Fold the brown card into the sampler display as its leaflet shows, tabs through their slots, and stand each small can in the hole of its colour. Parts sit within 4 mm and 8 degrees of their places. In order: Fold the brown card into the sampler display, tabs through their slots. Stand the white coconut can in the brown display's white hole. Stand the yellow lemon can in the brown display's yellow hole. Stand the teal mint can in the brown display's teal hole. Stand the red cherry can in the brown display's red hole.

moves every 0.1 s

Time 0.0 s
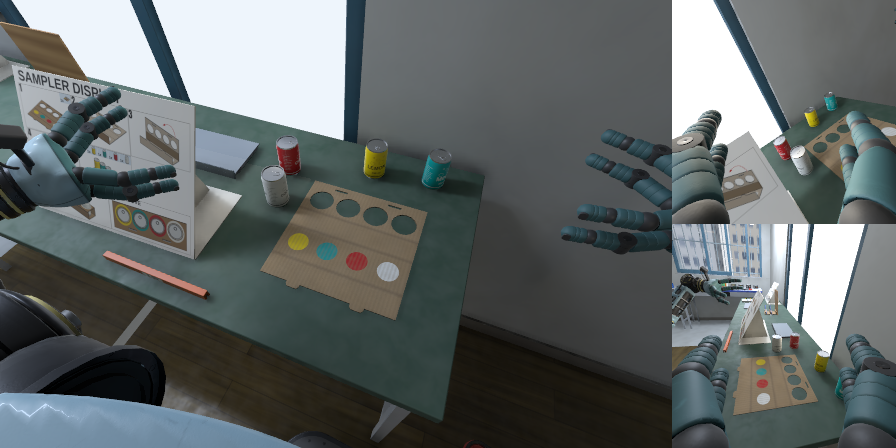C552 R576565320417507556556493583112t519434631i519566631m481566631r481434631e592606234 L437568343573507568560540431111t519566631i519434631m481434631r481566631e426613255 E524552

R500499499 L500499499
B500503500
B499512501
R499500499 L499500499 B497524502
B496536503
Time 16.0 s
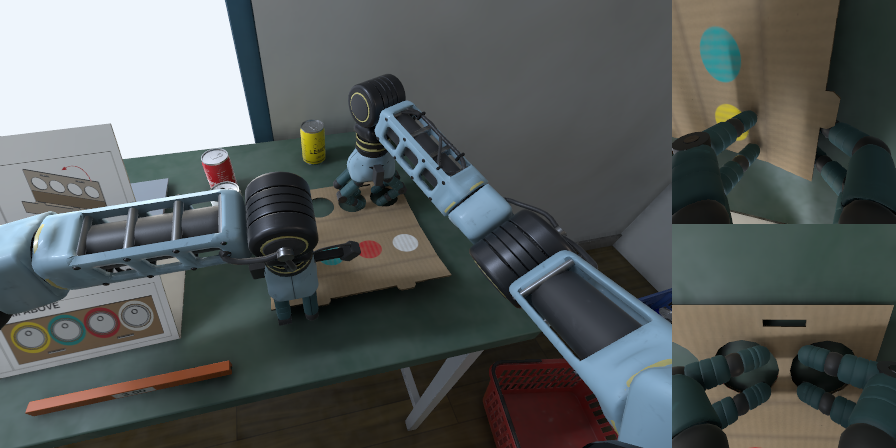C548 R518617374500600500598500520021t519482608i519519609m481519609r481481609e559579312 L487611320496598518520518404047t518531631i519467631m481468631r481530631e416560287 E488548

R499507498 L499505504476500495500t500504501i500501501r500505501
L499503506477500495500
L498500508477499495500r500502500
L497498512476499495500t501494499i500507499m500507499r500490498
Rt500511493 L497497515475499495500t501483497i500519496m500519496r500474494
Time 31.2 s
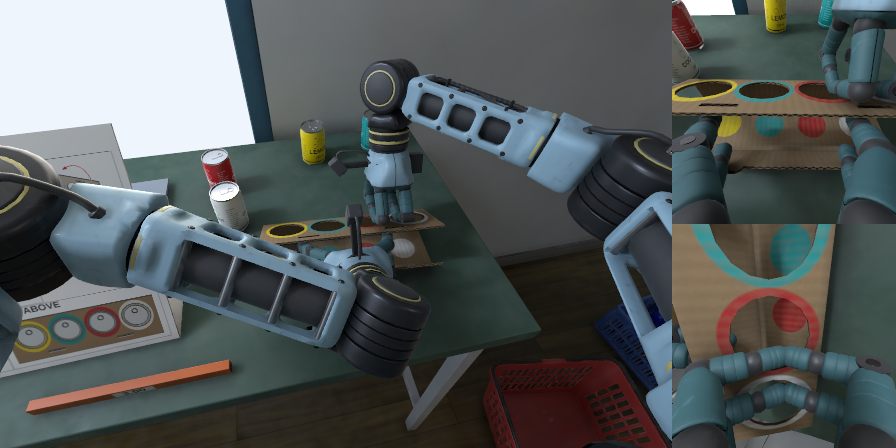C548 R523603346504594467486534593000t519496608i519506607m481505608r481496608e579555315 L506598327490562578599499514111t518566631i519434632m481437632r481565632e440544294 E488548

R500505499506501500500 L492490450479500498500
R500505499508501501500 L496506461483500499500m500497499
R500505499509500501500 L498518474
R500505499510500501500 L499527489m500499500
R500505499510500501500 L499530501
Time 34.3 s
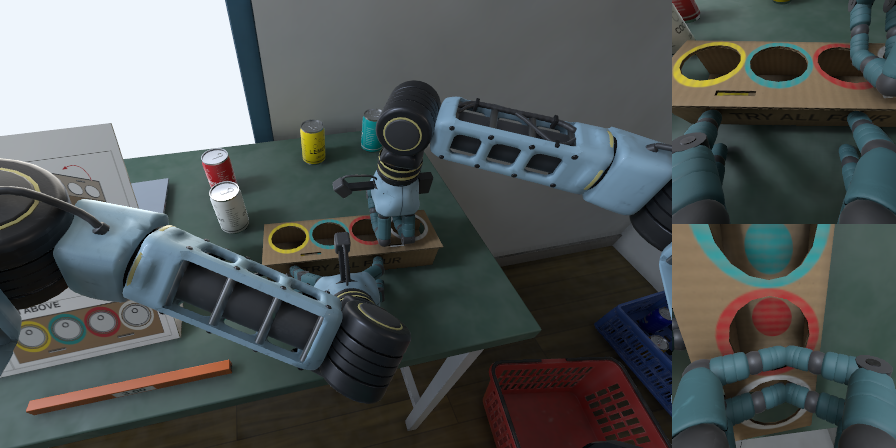C548 R524606346499600508487492599000t519497608i519506608m481506608r481496608e593554309 L503609324490564576599500513111t519566630i519434631m481433631r481566631e438547294 E488548

R500504500505500501500 L500499499
Lt500500501
hold
hold
hold
R499503501501500500500 L500500499t500499500
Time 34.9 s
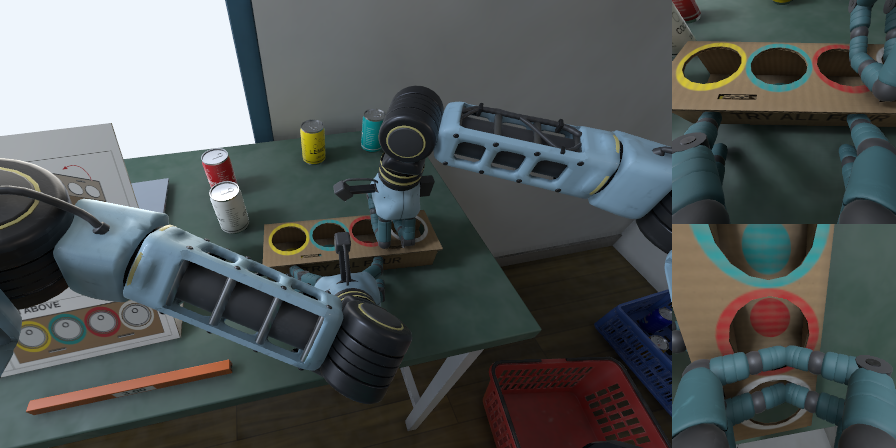C548 R524606347498599512487488598000t519497608i519506608m481506608r481496608e594554309 L504609324490564576599500513111t519566631i519434631m481434631r481566631e438547294 E488548

R499504501 L500501498499501500500
R499504501502501500500 L500501497498501500500
R499505501503501500500 L500501497
R499506501504500500500 L500501496497500499500
R500506501504500500500 L500501496497500499500
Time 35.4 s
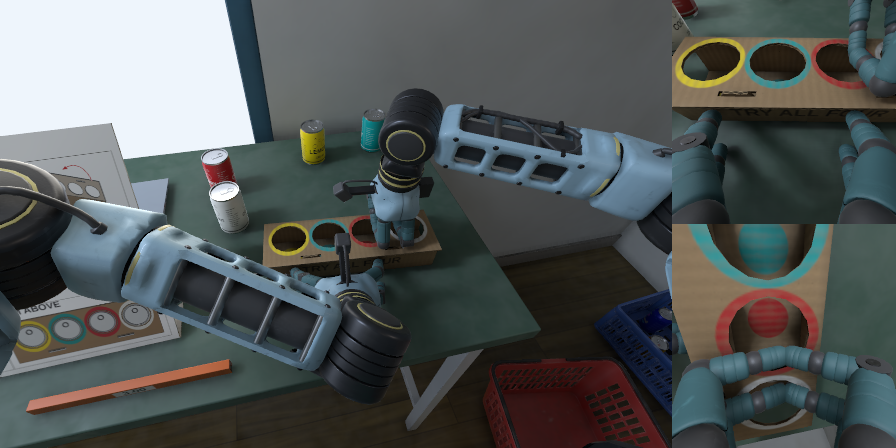C548 R524606347498599514488485598000t519496608i519506608m481506608r481496608e594555309 L504609323491566574599500513111t519565631i519434631m481433631r481566631e438547294 E488548

R500507501505500500500 L500501496497500499500
R500508501505500500500
R500509501505500501500 L499500499498500500500
R500509501505500501500
hold
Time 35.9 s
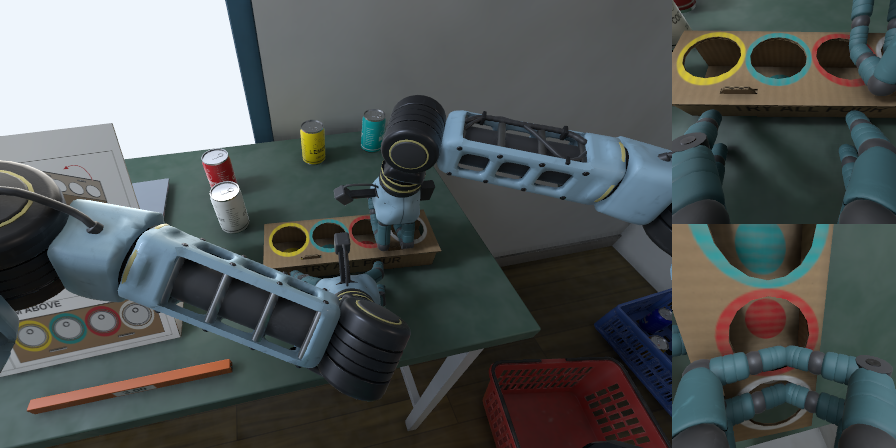C548 R524606347497598519488480597000t519497607i519506608m481506608r481496607e596555308 L504609323491568573599500513111t519565631i519434631m481433631r481566631e437548294 E488548

L500500500
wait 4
L500500501
hold
hold
hold
R500504501i500485486m500484486r500514487 L500499494t500495500i500505500m500505500r500495500
R500497501t500506495i500489491m500489490r500509492 L501497487
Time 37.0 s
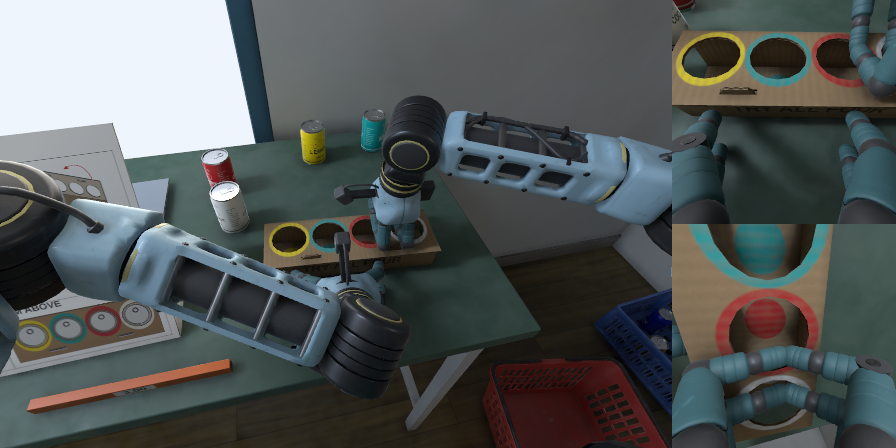C548 R524606347497598519488480597000t519497607i519506608m481506608r481496607e596555308 L504609323491568572599500513111t519565631i519435632m481434631r481565631e437548294 E488548

R500487501t500497499i500499497m500499497r500499498 L502488481
R500476501t500491502i500506501m500507501r500492502 L502478479t500496500i500503500m500504500r500496500
R499466499i500507501m500507501r500492501 L502470480t500496500i500504500m500504500r500496500
R498464497 L501468483t500496500m500505500r500496500
R498473498r500496501 L500476489i500503500
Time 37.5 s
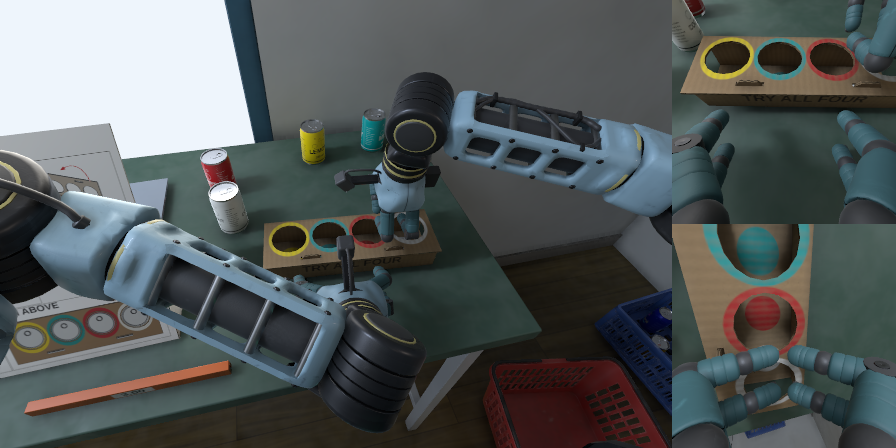C548 R524598347497598521488479597007t519488609i519512609m481512609r481489609e596552307 L505601315491568572599500512099t519557631i519442632m481442631r481558632e438544293 E488548

Rt500499500 Lt500498500i500502500m500503500r500497500
L500494498t500491501i500514502m500514502r500486502
Lt500497501i500503501m500504501r500496501
Lt500502499i500499499m500498499r500502499
hold
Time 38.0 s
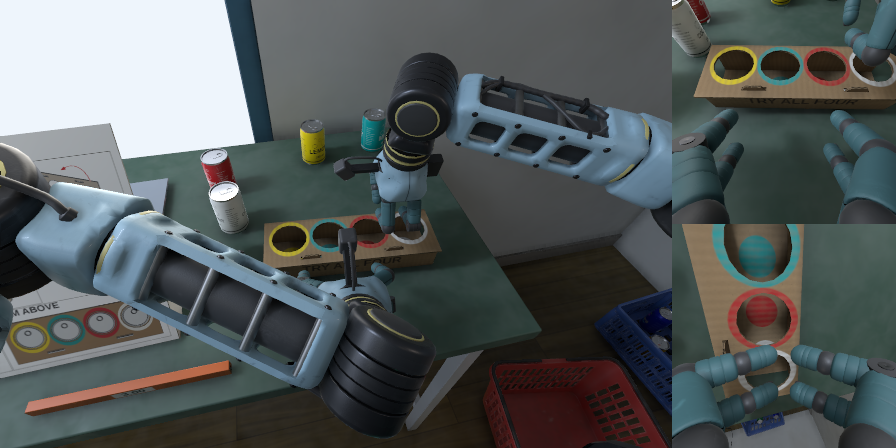C548 R523595347497598521488479597010t519487609i519513609m481513609r481487609e595551307 L505598314491568572599500513088t519552632i519448633m481449632r481551633e438543293 E488548

hold
hold
L499500498m500499500
R499500499
hold
hold
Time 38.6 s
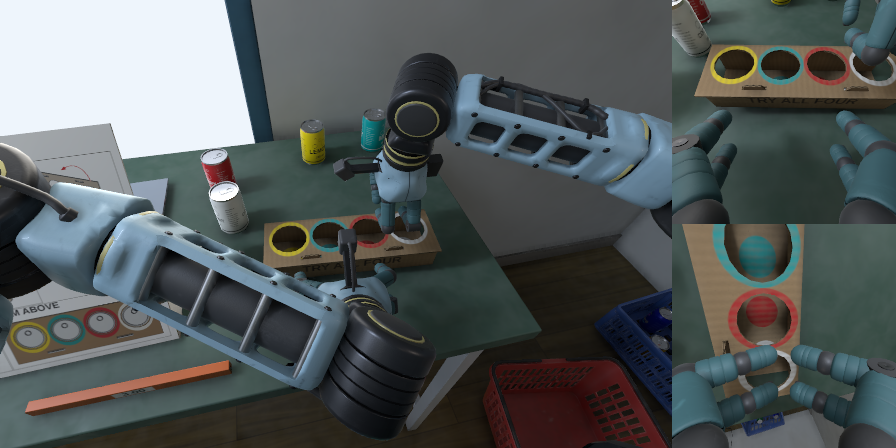C548 R523595347497598521488479597010t519487609i519513609m481513609r481487609e595551307 L505598314491568572599500513096t519556631i519444631m481444631r481556631e438543293 E488548

hold
Rt500498503i500502503m500502503r500498503
Rt500487514i500512514m500513514r500487514
Rt500470521i500532522m500532522r500468522
Rt500457519i500546520m500546520r500455520
Rt500462510i500542511m500542511r500459511
Rt500476502i500526503m500526503r500474503
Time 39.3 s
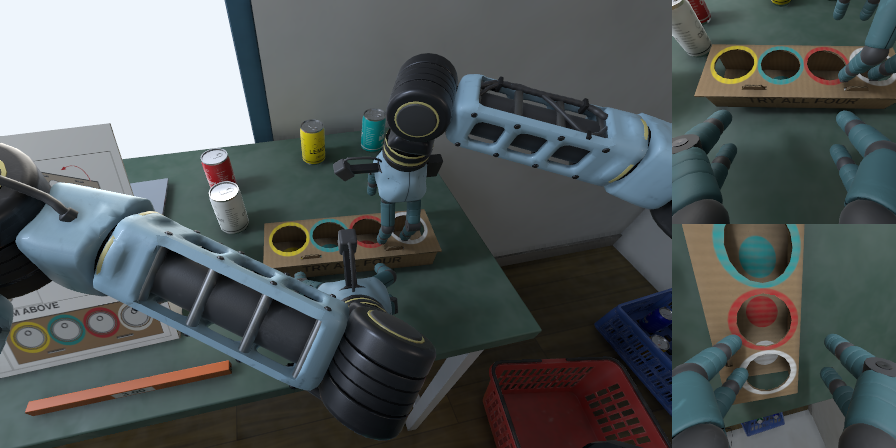C548 R523595347497598521488479597090t519447632i519552633m481552633r481448633e595551307 L505598314491568572599500513096t519556631i519444631m481444631r481556631e438543293 E488548

Rt500487499i500514499m500514499r500486499
Rt500494499i500506499m500506499
Rm500503499r500497499
R494497500500501501500t500511499i500489499m500489499r500511499 L497498499500502500500t500487500i500512500m500512500r500488500
R484493501499503502500t500512500 L495495498499504500500
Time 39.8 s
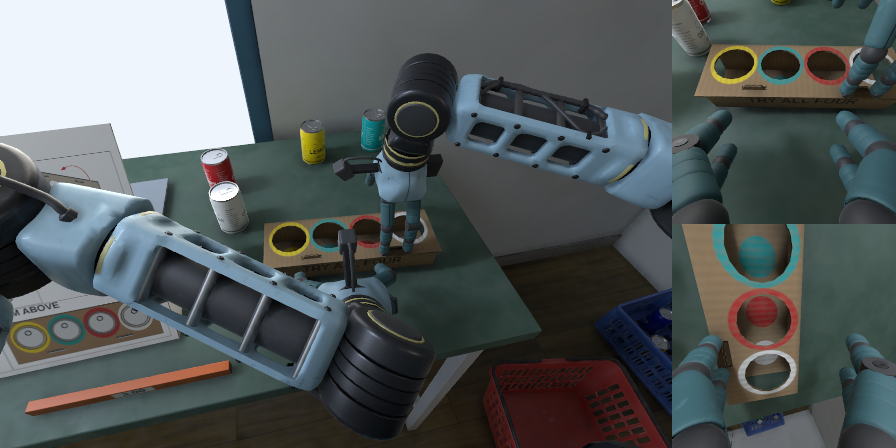C548 R523595347497598521488479597112t518436632i519564632m481564632r481436632e595551308 L505598314491568572599500512092t519554631i519445631m481445631r481555631e438543293 E488548

R469490504498506505500t500511499 L491490498497509501500i500511500m500512500r500488500
R452487507497508508500t500511499i500490499m500490499r500510499 L486484499495514501500i500504500m500504500r500495500
R439487510497510511500t500511500i500488500m500489500r500511500 L482478499494519502500t500497500i500502500m500503500r500497500
R430488511497512512500t500503501i500495501m500496501r500504501 L478474500493522502500t500499500i500502500
R426490512497513513500t500510500i500483500m500484500r500517500 L475470500493524502500
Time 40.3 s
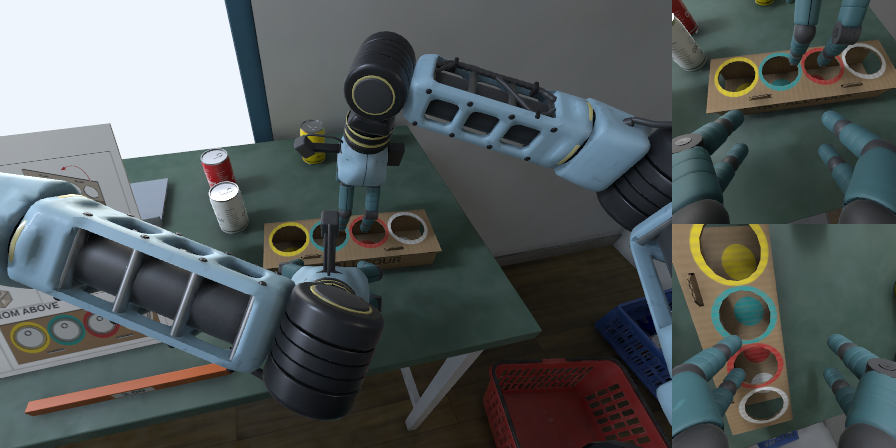C548 R506591350489598518500482598077t519454631i519547631m481548631r481453631e582551314 L500592313503573569600502494070t519542631i519455631m481456631r481544631e425539290 E488548

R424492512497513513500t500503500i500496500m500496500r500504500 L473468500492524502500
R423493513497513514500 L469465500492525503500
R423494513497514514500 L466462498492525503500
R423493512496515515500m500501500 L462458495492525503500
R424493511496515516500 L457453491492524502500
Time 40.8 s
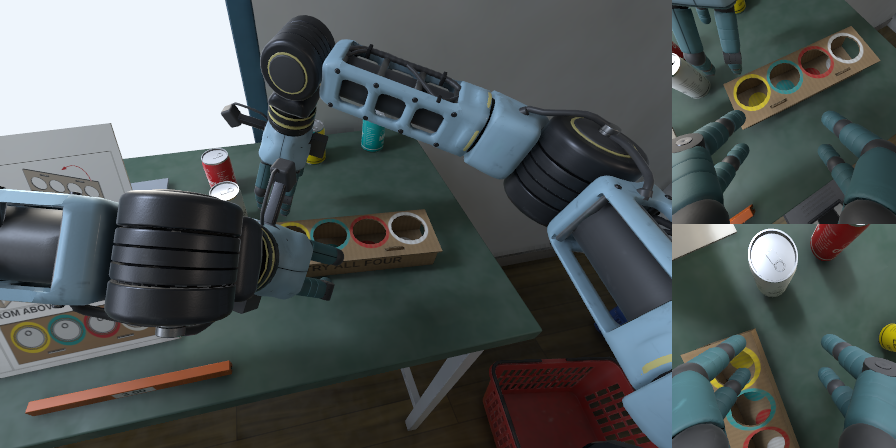C548 R477588356476596515521490597069t519457631i519543631m481543631r481457631e559551318 L489579313520580556592503462069t519542631i519456631m481456631r481543631e402535277 E488548

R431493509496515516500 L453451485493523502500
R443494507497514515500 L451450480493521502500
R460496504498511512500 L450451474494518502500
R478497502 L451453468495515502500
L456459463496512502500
